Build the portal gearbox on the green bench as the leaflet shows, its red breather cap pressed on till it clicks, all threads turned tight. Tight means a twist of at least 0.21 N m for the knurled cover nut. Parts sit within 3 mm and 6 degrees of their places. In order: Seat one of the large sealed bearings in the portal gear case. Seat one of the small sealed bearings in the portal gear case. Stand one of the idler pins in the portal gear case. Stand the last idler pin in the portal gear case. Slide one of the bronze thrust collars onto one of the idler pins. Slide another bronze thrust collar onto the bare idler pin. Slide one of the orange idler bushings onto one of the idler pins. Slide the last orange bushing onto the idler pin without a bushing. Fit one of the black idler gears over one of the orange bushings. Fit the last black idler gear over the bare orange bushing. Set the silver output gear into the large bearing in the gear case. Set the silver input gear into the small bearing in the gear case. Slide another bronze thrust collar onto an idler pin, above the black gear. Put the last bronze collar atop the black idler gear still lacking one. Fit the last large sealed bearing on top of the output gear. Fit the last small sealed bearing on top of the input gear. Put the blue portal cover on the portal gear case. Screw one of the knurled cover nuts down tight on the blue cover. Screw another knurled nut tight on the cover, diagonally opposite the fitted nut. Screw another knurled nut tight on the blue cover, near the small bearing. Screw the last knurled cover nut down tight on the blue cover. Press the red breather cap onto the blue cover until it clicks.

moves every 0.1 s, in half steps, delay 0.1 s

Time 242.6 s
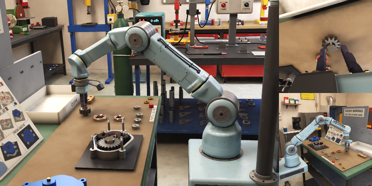C517 R435628608500600500512500599037e501546571

R500512502
R500508504
R500504502
hold
R500500500500500500463
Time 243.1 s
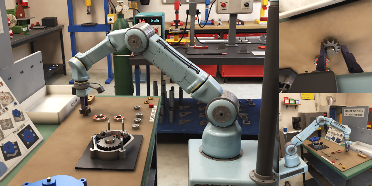C517 R435631609500600500512500599037e500547572

hold
hold
hold
hold
hold
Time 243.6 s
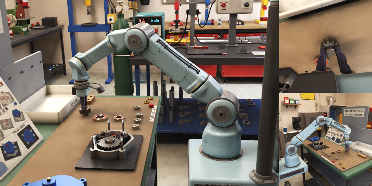C517 R435631609500600500512500599023e500547572

R502472496
R506446490
R513432477
R520438461502498500500
R531452436502494500500
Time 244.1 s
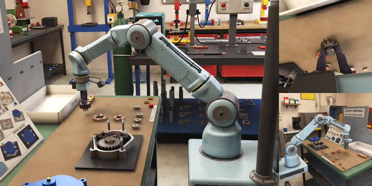C517 R437621605500600500512500599023e505540568

R542466418500492500500
R546474410500492500500
R546476408500492500500
R548478406500490500500
R548478404500490500500
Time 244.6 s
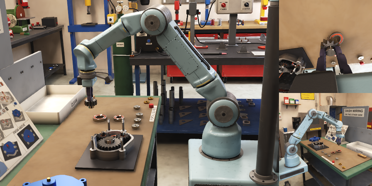C517 R449613582500600500505500600023e520526555

R548478408500492500500
R548478408500490500500
R548478406500490500500
R546478406500490500500
R548478406500492498500
